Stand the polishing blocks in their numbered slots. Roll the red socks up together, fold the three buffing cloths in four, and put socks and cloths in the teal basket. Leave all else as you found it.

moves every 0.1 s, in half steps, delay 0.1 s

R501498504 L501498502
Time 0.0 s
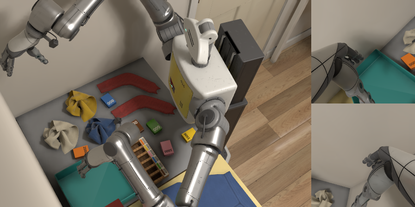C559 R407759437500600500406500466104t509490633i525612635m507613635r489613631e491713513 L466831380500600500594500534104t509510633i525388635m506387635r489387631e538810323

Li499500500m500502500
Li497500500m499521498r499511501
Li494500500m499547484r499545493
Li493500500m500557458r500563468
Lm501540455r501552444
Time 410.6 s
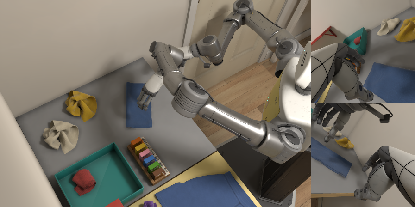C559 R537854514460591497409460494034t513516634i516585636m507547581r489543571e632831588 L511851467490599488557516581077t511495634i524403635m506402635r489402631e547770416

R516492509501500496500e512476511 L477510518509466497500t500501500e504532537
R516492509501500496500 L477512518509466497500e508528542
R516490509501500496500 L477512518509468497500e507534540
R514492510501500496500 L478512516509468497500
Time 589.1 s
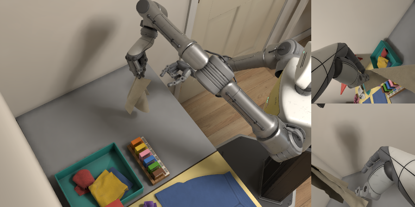C559 R531826477418527449447500585025t514522634i516579635m507547580r489544571e609876534 L503789455524584451579512560000t518455633i518442634m507451567r489454560e564745425

Lt501487495
Rt500501500i500501500 Lt501487495
R498500494500504500500t500502500 Lt501487495
R496500489500508500500t500507499i500495499m500500499 Lt501487495
R491502480501516502500t500501500i500499500m500499500 Lt501487495
R487502473499522504500t500502500i500499500 Lt501487495
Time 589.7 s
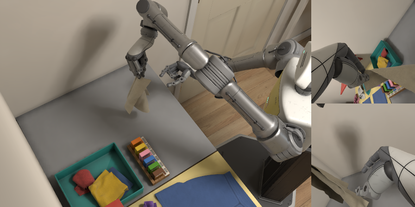C559 R531826476417527452450500586022t514525634i517579635m507547580r489544571e607876532 L503789455524584451579512560000t518455633i518442634m507451567r489454560e564745425

R483502470497524505500t500497501m500500501 Lt501487495
R483502468497524505500 Lt501487495
R483504470499526504500e473490446 Lt501487495
R485504469499526504500t500499500e474488448 Lt501487495
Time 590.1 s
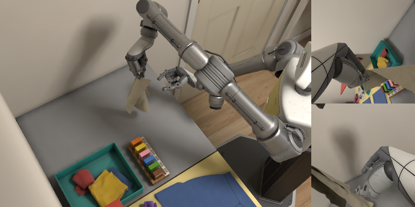C559 R527826471409524465464500593022t514524634i517578635m507547580r489544571e603876521 L503789455524584451579512560000t518455633i518442634m507451567r489454560e564745425

R484502472499524504500e477488451 Lt501487495
R480504473499520503500e483488455 Lt501487495
R474504479499514503500 Lt501487495
R468506487 Lt501487495
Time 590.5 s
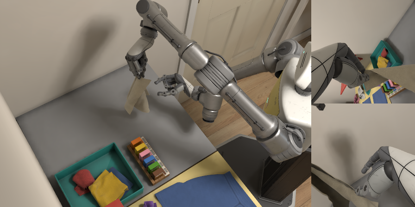C559 R523827466404522481481499598023t514523634i517578635m507547580r489544571e598873510 L503789455524584451579512560000t518455633i518442634m507451567r489454560e564745425

R470506493 Lt501487495
R477504495 Lt501487495
R484500497 Lt501487495
R487500498t500501500i499502501 Lt501487495
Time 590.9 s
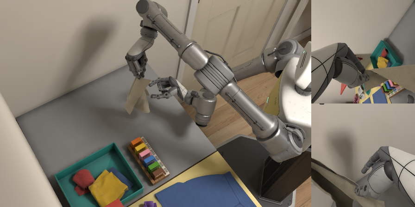C559 R516829464404521484484500599023t514523634i517578635m507547580r489544571e596872507 L503789455524584451579512560000t518455633i518442634m507451567r489454560e564745425

R487500500i500501500 Lt501487495
R489500499t500507499i500495500m500500499 Lt501487495
R489500499t500501500i500498500m500501500 Lt501487495
R490500501t500504500i500497500m500501500 Lt501487495
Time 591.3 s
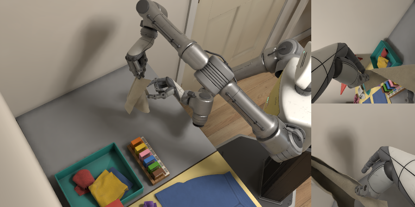C559 R513829464404521484483500599021t514525634i516578635m507547580r489544571e596872507 L503789455524584451579512560000t518455633i518442634m507451567r489454560e564745425

R491500503t500498500m500500501e494496508 Lt501487495
R493500504t500499500i499500500e496496512 Lt501487495
R494500508t500501500i500499500 Lt501487495
R495500510t500501500i499500500 Lt501487495
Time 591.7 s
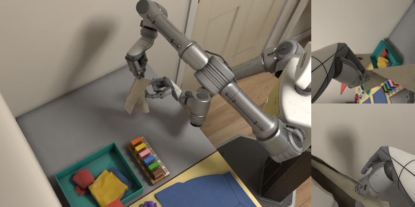C559 R511830464404521484483500599019t515526634i516576635m507547580r489544571e595871508 L503789455524584451579512560000t518455633i518442634m507451567r489454560e564745425

R496500512i500498500 Lt501487495
R496498512i500499500 Lt501487495
R498498511t500501500 Lt501487495
R497498509t501506499i501495499m500500499 Lt501487495
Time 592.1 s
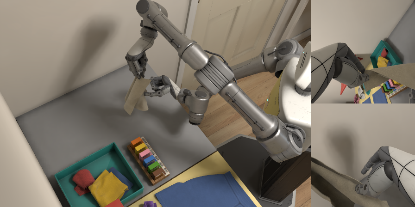C559 R510830467404521484483500599018t515527634i516576635m507547580r489544571e595871510 L503789455524584451579512560000t518455633i518442634m507451567r489454560e564745425

R498498507t500501500i500498500m500500499 Lt501487495
R497498505t500502500i500497500 Lt501487495
Rt500507498i500492498m500500498r500500498 Lt501487495
Rt500498500i499500500m500500501r500500501 Lt501487495
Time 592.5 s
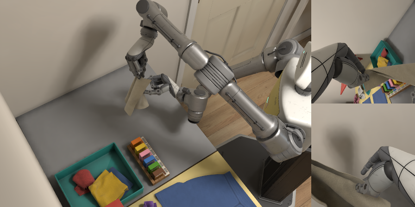C559 R509830468404521484483500599014t515530634i517573635m507547579r489544571e595871511 L503789455524584451579512560000t518455633i518442634m507451567r489454560e564745425

Rr500500501 Lt501487495
Lt501487495
Ri500501500 Lt501487495
Lt501487495
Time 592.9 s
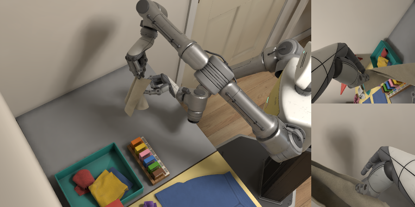C559 R509830469404521484483500599015t515529634i516573635m507547580r489544571e595871511 L503789455524584451579512560000t518455633i518442634m507451567r489454560e564745425

Lt501487495
Lt501487495
Lt501487495
Lt501487495
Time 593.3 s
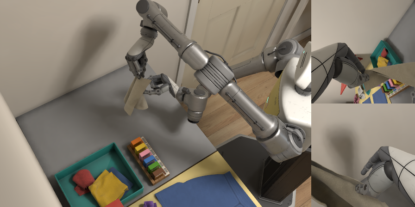C559 R509830469404521484483500599016t515528634i516573635m507547580r489544571e595871511 L503789455524584451579512560000t518455633i518442634m507451567r489454560e564745425

Lt501487495
Lt501487495
Lt501487495
Lt501487495
